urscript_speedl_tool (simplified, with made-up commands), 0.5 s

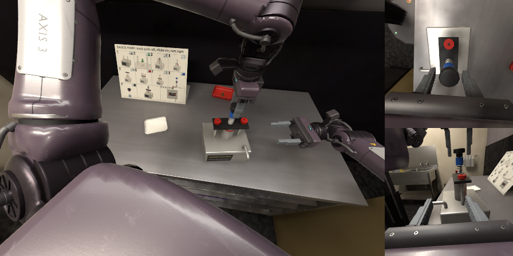R 313 426 287, -100 3 -3, -3 0 100, 64. L 143 332 326, 0 100 0, 7 0 100, 51. Base. Camera 608, 0 81 59, 100 0 0

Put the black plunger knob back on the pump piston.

right: speedl(in_tool([0.000, 0.000, 0.000, 0.00, 0.00, 0.00]), a=5)
right: rq_move(106)
left: speedl(in_tool([0.003, 0.001, -0.054, 0.00, 0.00, 0.00]), a=5)
left: rq_move(130)
set_base([0.000, 0.000, 0.000])
